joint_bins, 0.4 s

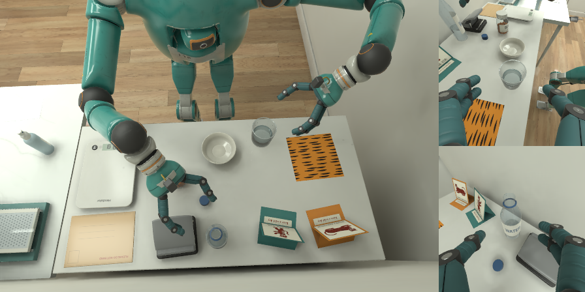R joints 83 29 -22 85 47 -71 94, 705 -1 948, 59 53 -61, 66 -75 0, 89, tips 0 -54 146, 12 53 147, -12 53 147. L joints 19 90 16 115 -54 65 -141, 435 273 937, 18 -70 -69, -97 -24 0, 105, tips 0 61 146, 12 -60 147, -12 -60 147. Torso joints 383. Camera 807 66 1572, -40 0 -92, 4 100 -2

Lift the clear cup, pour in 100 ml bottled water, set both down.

128 130 130 132 129 124 130 182 128 128 128 128 128 128 128 128 128 125 127 136 127 130 133 129 214 128 129 128 128 128 128 128 128 128 128
